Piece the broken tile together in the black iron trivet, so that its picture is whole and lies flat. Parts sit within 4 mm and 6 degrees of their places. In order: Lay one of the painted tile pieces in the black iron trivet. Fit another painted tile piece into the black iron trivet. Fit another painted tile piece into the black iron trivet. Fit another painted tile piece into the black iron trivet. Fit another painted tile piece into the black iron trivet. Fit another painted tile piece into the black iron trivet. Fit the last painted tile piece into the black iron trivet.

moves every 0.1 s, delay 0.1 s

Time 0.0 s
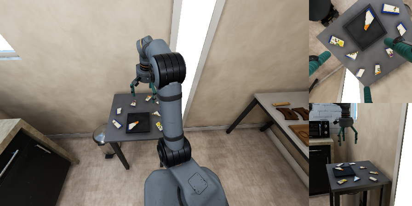C548 R492630386493600505401494484128e514548327

hold
B501500505
B504500517
B508500533
B511500548
B514499559
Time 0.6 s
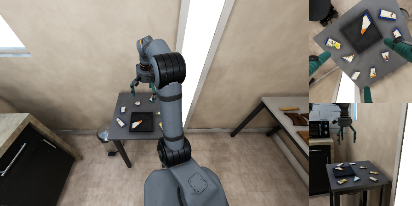C548 R492630386493600505401494484128e516548327

B515498566
B516498569
B515498567
B514497561
B511496550
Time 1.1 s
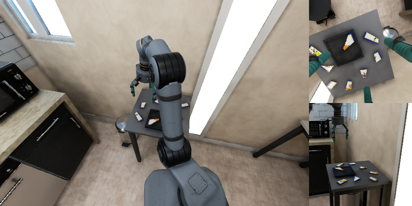C548 R492630386494600505401494484128e516548327

B508497537
B504499521
hold
hold
hold
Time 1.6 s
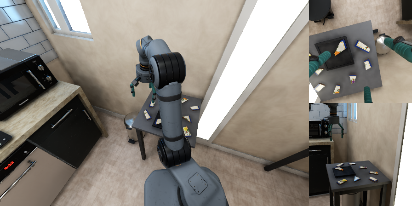C548 R492630386494600505401494484128e514548327

hold
hold
hold
hold
hold
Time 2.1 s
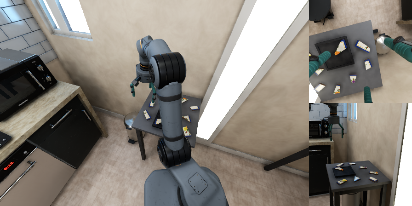C548 R492630386493600505401494484128e514548327

R500504500e500504500
R500512500e500511500
R500520500e500518500
R500525500e500521500
R500525500e500522500
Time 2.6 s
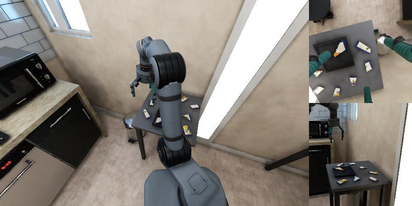C548 R492631386493600505401494484128e514547327

R500523500e500522500
R500521500e500521500
R500520500e500521500
R500517500e500520499
R500510500e500516499
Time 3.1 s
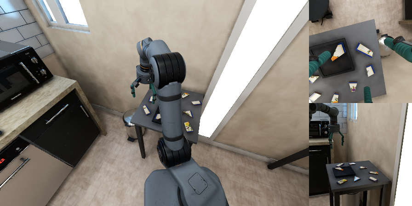C548 R492631386493600505401494484128e514547327

hold
R500499500
hold
R500501500
R500501500500500500460
